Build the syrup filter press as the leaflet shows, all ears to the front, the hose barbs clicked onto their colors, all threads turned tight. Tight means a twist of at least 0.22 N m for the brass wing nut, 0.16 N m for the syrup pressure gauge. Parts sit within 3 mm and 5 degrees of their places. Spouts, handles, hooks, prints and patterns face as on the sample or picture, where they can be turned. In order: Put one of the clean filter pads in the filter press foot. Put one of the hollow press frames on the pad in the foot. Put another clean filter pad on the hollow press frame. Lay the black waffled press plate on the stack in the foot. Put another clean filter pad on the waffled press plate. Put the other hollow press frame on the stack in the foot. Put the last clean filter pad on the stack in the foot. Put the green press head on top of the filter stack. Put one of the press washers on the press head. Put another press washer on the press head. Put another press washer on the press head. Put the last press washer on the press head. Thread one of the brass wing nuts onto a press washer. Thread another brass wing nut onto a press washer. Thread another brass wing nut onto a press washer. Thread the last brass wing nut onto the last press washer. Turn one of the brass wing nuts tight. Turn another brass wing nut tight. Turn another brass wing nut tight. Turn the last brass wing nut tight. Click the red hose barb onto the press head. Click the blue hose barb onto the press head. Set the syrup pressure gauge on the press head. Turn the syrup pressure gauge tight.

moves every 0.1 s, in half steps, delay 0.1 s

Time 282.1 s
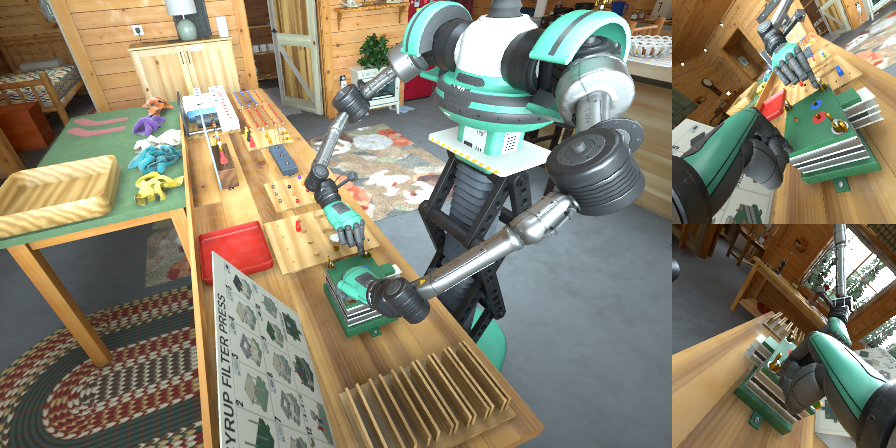C536 R510655431519594472552466422000t521544580i517550625m506543575r490540566l478539560e511592537 L508655389481594529552535422000t521456580i518453624m507456574r490460566l478462560e590566362

R510500506i500498499 L494498491i499499500
hold
Ri501494498
Ri501495499 Li499498501
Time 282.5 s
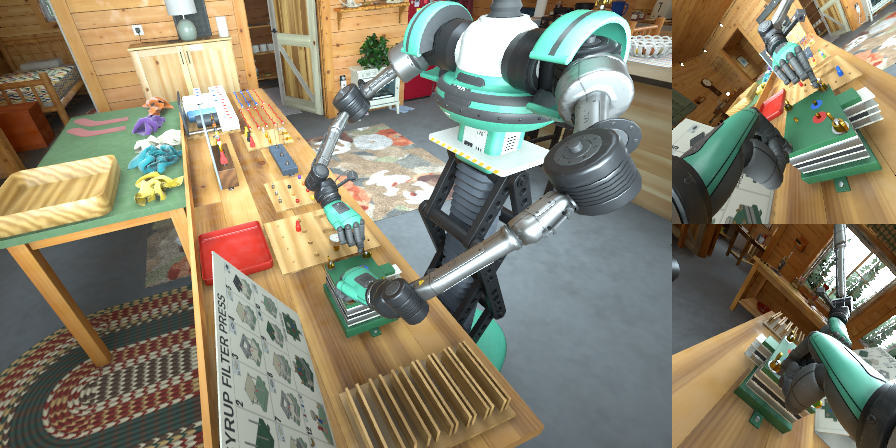C536 R510655432519594472552466422000t521544580i517551625m506543575r490540566l478539560e511592537 L507655389482594529552535422000t521456580i517453624m507456574r490460566l478462560e590566362

Ri501494498
Ri501493498
hold
Ri501494498
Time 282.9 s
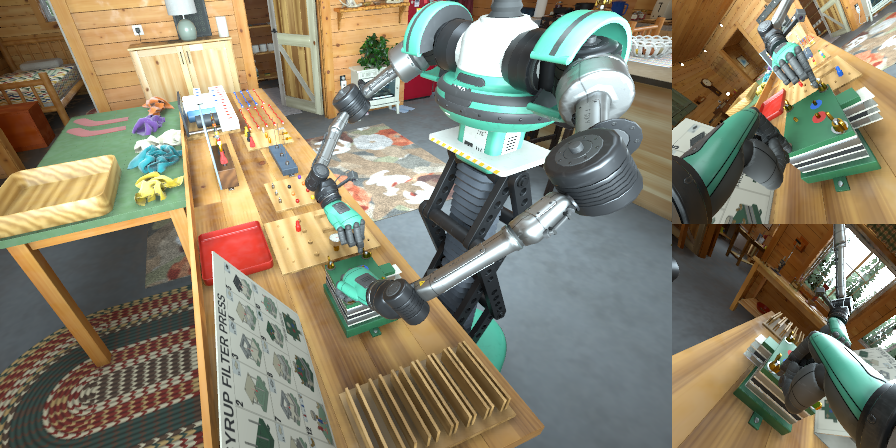C536 R510655431518594472552466422000t521544580i517549625m506543575r490540566l478539560e511592537 L508655388482594529552535422000t521456580i517451625m507456574r490460566l478462560e590566362

R510502508500500500500i501494498 L492496493498500500500i500501500
R512502510500512500500 L488498490498512500500
R515502513502524498500i501493498 L485498487498524500500
R519502514502528498500 L485496487498526502500
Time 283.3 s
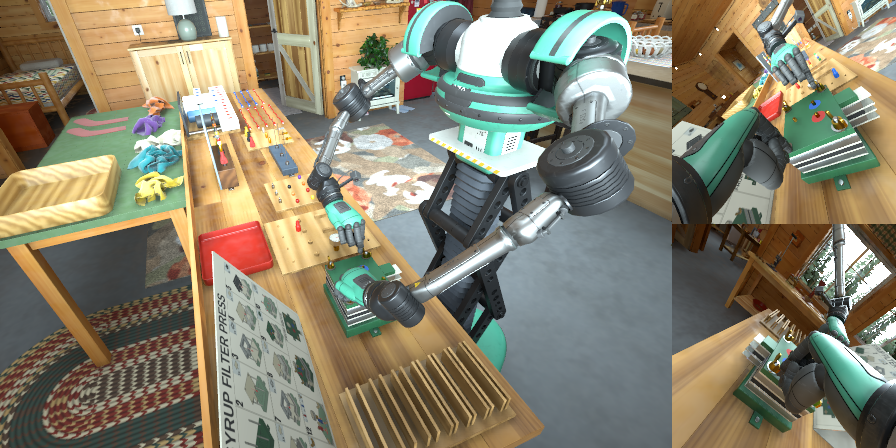C536 R510654432515594470544466417000t521544580i517550625m506543575r490540566l478539560e511591541 L507655388485594531544535417000t521456580i518452624m507456574r490460566l478462560e585567364

R521502514500526498500i501492497 L485496489498522502500
R523502511500516498500 L483496489497518503500i499499500
L483496487497516503500
Ri502491497 L485496489498510502500
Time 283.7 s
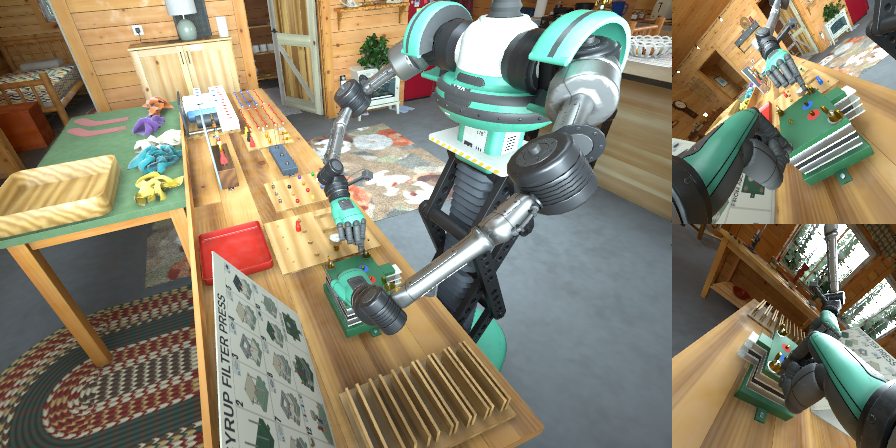C536 R511654433511594467532466412000t521544580i517552626m506543575r490540566l478539560e512590546 L506655387490594533530535411000t521456580i518453624m507456574r490460566l478462560e578570370

Li498498501
Li498497501
Ri502489496 Li498498500
Ri502488496 Li499499500
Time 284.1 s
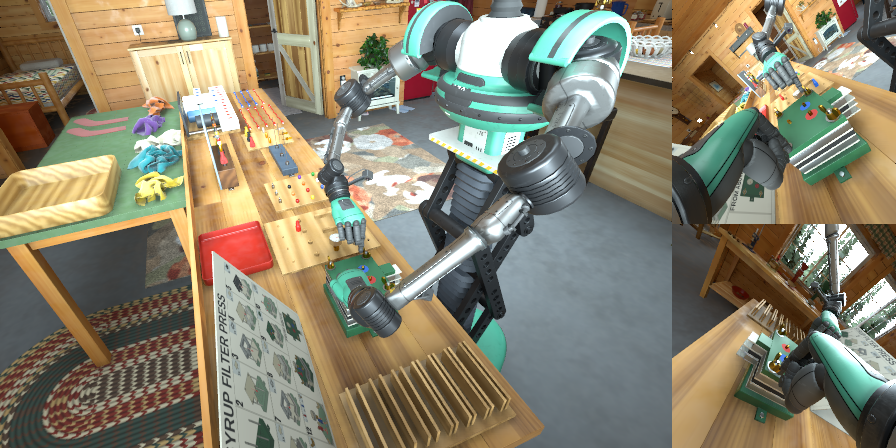C536 R511654433511594467532466412000t521544580i517551626m506543575r490540566l478539560e512590546 L507655387491594534528535411000t521456580i517451625m507456574r490460566l478462560e577571370

Ri502488496 Li499500500
Ri502488495 Li499502499
Ri502487495 Li499501500
Ri502487495 L486496493
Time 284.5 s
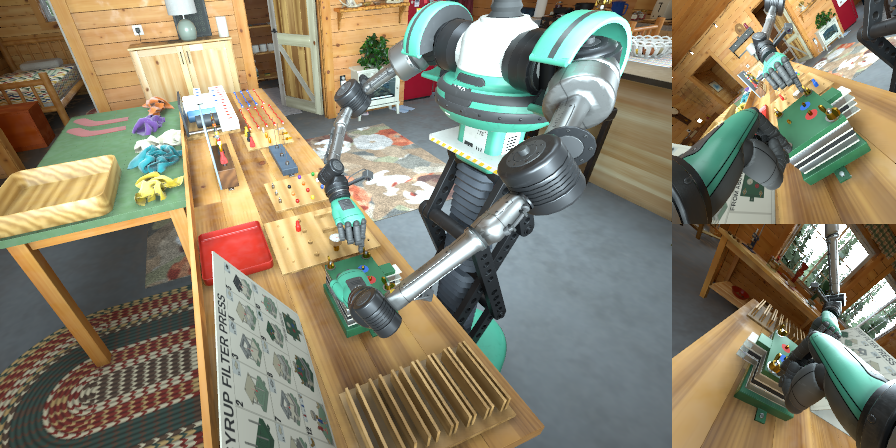C536 R511654432511594467532466412000t521544580i517550625m506543575r490540566l478539560e512590546 L507655387491594534528535411000t521456580i517451625m507456574r490460566l478462560e577571371

L495492497i499499500
Ri503486495 L504482501i499501500
L511464506498496502500i499500500
R519502510i502487495 L519450510498494500500i499499500
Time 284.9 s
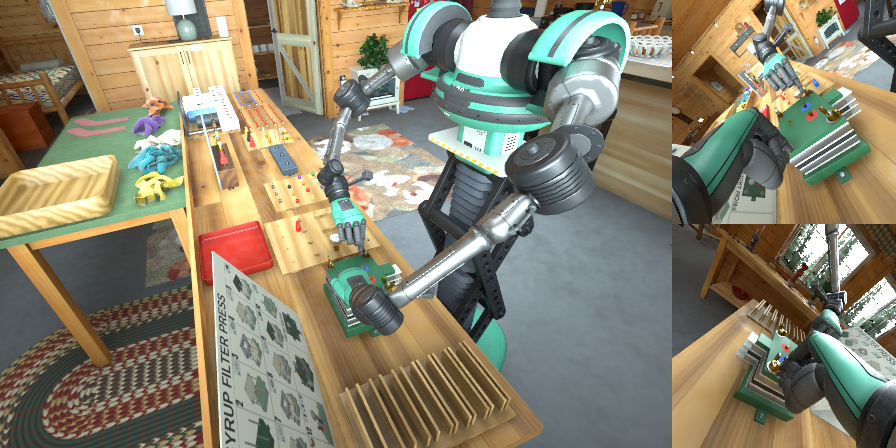C536 R510654432511594467532466412000t521544580i521548625m506543575r490540566l478539560e512590546 L507652387490594533529535411000t521456580i517451625m507456574r490460566l478462560e581567366

L547462527498488500500i499502499
Ri499489495 L577484544500480502500i500501500e590458454
L587494552500476502500i500502500
Ri501490496 L583498551500478500500i500501500
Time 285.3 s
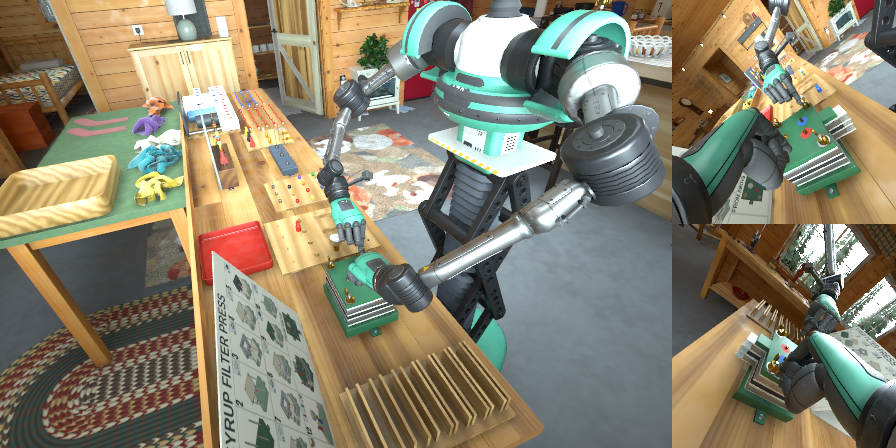C536 R511654432511594467532466412000t521544580i519547624m506543575r490540566l478539560e512590545 L520648394485594530541534415000t521456580i517452625m507456574r490460566l478462560e598558357

L567500543500482500500
L550498532500488500500i500499500
L529496520500494500500
hold
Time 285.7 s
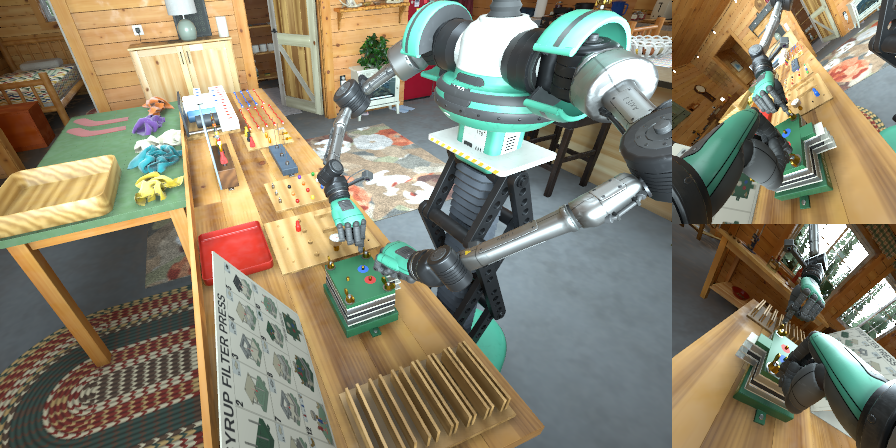C536 R511654432511594467532466412000t521544580i518547624m506543575r490540566l478539560e512590546 L530648401482594529550534420000t521456580i518454624m507456574r490460566l478462560e610556355

Ri501490496 Li500498501
Li500498501
hold
hold
